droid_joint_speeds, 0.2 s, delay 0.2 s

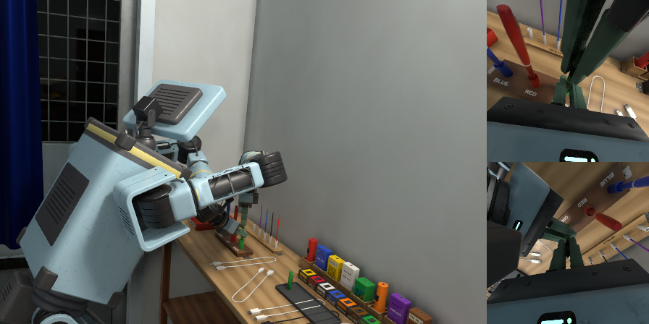R joints 138 15 -110 89 -71 75 106, 517 -35 127, 0 1 -100, 60 80 1, 9. L joints 131 -3 -120 109 41 -87 127, 518 -35 78, 83 4 -56, 4 -100 -1, 9. Torso joints 376. Base. Camera -399 -1254 678, 58 79 -21, 82 -57 9

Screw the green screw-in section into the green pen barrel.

[0.08, -0.05, -0.11, 0.00, 0.07, -0.06, 1.03, 1.00, 0.00, 0.00, 0.00, 0.00, 0.00, 0.00, 0.00, 1.00, -0.001, 0.000, 0.000, 0.00]
